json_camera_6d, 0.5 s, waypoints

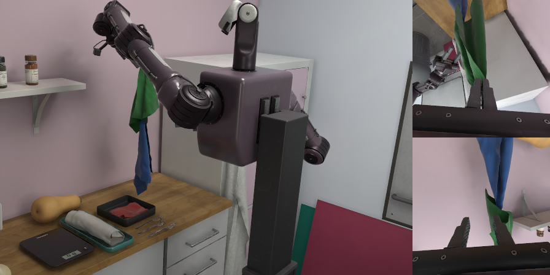R -109 -59 1879, -95 3 31, -29 25 -92, 40. L -275 -291 1788, 48 60 64, -36 -53 77, 2. Base. Camera 1708, 6 -96 -27
{"right": {"position": [-0.109, -0.059, 1.879], "rotation": [0.105, 0.968, 0.227, -0.293, 0.248, -0.923], "gripper": 0.040}, "left": {"position": [-0.275, -0.291, 1.788], "rotation": [-0.797, 0.602, 0.044, -0.359, -0.533, 0.766], "gripper": 0.002}, "base": [0.000, 0.000, 0.000]}

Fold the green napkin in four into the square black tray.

{"right": {"position": [-0.123, -0.067, 1.856], "rotation": [0.111, 0.964, 0.243, -0.185, 0.261, -0.948], "gripper": 0.040}, "left": {"position": [-0.288, -0.285, 1.765], "rotation": [-0.804, 0.587, 0.092, -0.299, -0.533, 0.791], "gripper": 0.002}, "base": [0.000, -0.001, 0.000]}
